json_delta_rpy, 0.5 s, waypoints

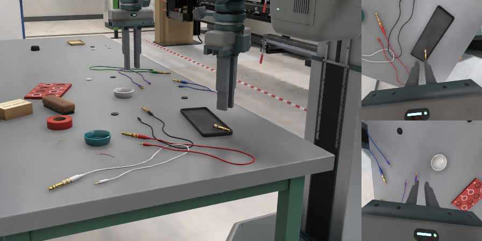R 536 -236 77, 0 0 -100, 100 -2 0, 20. L 491 247 76, 1 0 -100, -87 -50 -1, 16. Base. Camera 1045 1156 387, -42 -85 -32, -90 43 1

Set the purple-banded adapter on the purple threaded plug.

{"right": {"position": {"x": 6.0, "y": 0.8, "z": -3.6}, "rotation": {"roll": -0.1, "pitch": 0.4, "yaw": 0.0}}, "left": {"position": {"x": 5.9, "y": 0.5, "z": -3.6}, "rotation": {"roll": 0.0, "pitch": 0.4, "yaw": 0.0}}, "base": {"forward": -26.0, "left": 4.1, "turn_left": -1.9}}
